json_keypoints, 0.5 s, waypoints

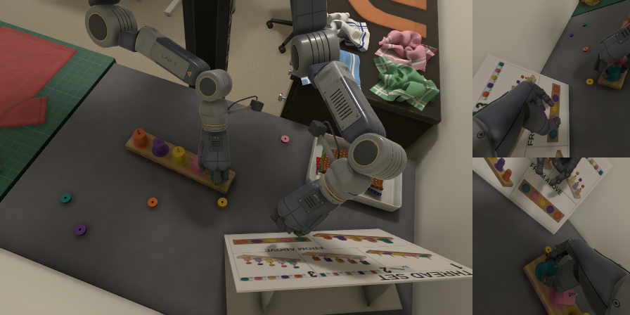R 477 142 48, 3 0 -100, 98 21 3, 24, tips 16 26 125, 24 65 126, 6 65 125, -10 43 56, -22 42 51. L 599 307 147, -11 2 -99, -64 76 8, 14, tips 15 -26 125, 15 -67 125, 6 -43 74, -10 -40 66, -21 -39 59. Base. Camera 819 173 740, -50 1 -87, -14 99 9
{"right": {"points": [473.0, 141.9, 167.9, 455.8, 137.7, 47.2, 498.6, 146.9, 48.7], "thumb": [16.3, 25.8, 124.7], "index": [24.3, 64.6, 125.7], "middle": [5.8, 64.5, 125.1], "ring": [-10.3, 43.1, 55.7], "little": [-22.0, 41.8, 50.7]}, "left": {"points": [611.9, 304.9, 266.0, 588.1, 319.9, 148.1, 609.8, 294.1, 145.3], "thumb": [15.4, -26.5, 124.6], "index": [15.1, -67.2, 125.1], "middle": [6.3, -43.4, 74.0], "ring": [-9.6, -40.4, 65.7], "little": [-21.1, -39.1, 59.3]}, "base": [0.0, 0.0, 0.000]}

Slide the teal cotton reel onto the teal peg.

{"right": {"points": [473.2, 141.1, 168.8, 447.6, 135.2, 47.8, 507.1, 148.0, 49.9], "thumb": [16.2, 16.6, 124.8], "index": [24.2, 76.9, 125.7], "middle": [6.5, 76.8, 125.2], "ring": [-10.3, 41.1, 59.7], "little": [-22.0, 39.8, 54.7]}, "left": {"points": [611.4, 304.2, 266.3, 588.0, 319.7, 148.4, 609.6, 293.5, 145.6], "thumb": [15.3, -26.6, 124.6], "index": [14.9, -67.2, 125.1], "middle": [5.8, -43.6, 73.2], "ring": [-9.6, -40.4, 65.8], "little": [-20.6, -39.1, 59.4]}, "base": [-0.1, 0.0, 0.000]}
